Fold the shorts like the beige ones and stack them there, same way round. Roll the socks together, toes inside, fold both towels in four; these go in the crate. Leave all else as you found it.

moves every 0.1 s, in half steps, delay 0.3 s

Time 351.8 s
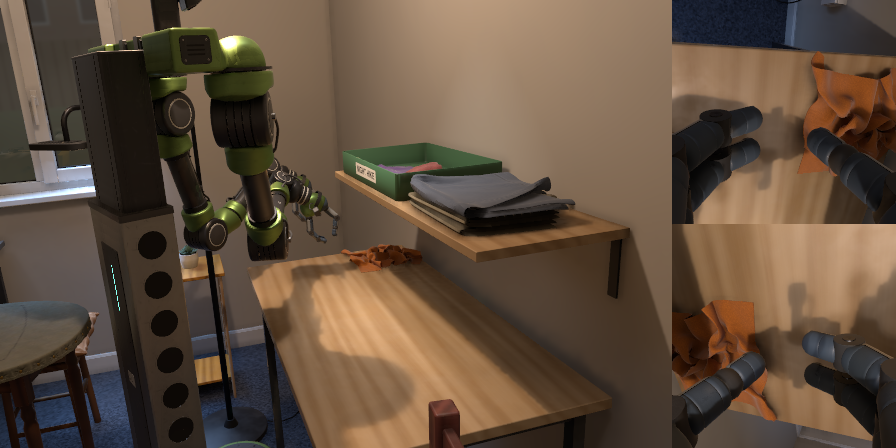C516 R485634691534593509409535478026t500478645i512521646m488521646e448606597 L470627735534594509590465526030t500524645i512477647m488477647e392615657

R575558525497506521500 L554542518497500517500
R574550524498504520500 L553538517498500515500
R572542523498504520500 L549532515496500514500
R567534520497504517500 L546526513497500512500
R560528516497504512500 L541522510498500511500
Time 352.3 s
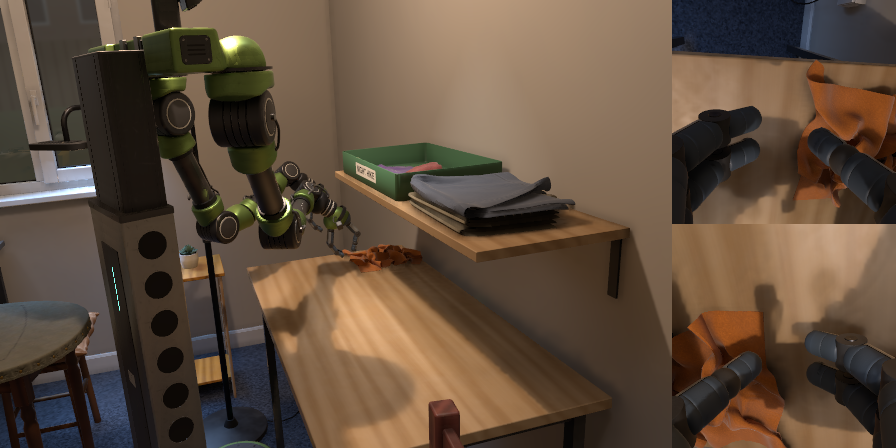C516 R500648697522597506405523480028t500477645i512522647m488522647e456601604 L481637740523597506594477526030t500524645i512477646m488477646e400611665

R541518510499502509500 L527514504499500506500
hold
L504498498
hold
hold
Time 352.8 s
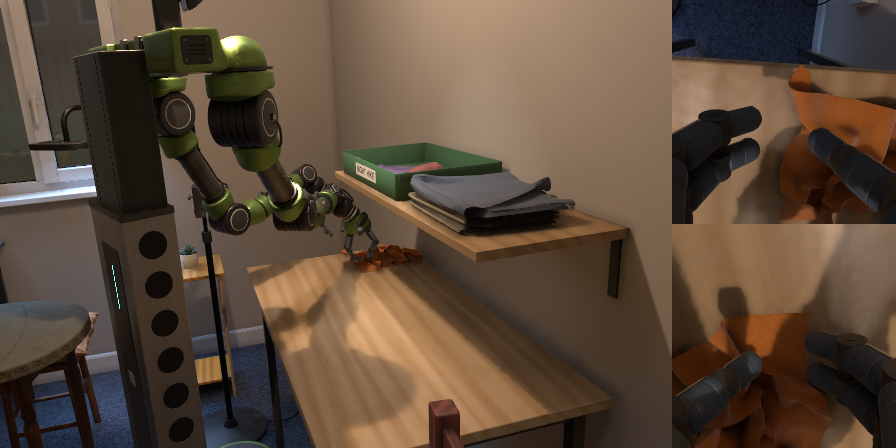C516 R512656701511599503402512482028t500477645i512522647m488522647e465592613 L489643743515599504595485527030t500524645i512477646m488477646e408607671

hold
hold
hold
R500498500 L500498500
hold
hold
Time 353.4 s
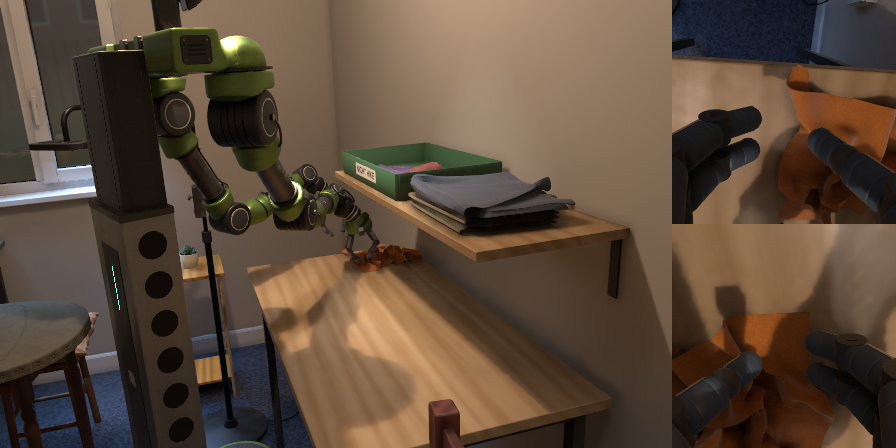C516 R512656701511599503402512482028t500477645i512522647m488522647e465591614 L490643743515599504595485527030t500524645i512477646m488477646e409607671

L499500497
hold
hold
R508508498499500506500
R517518498497500510500
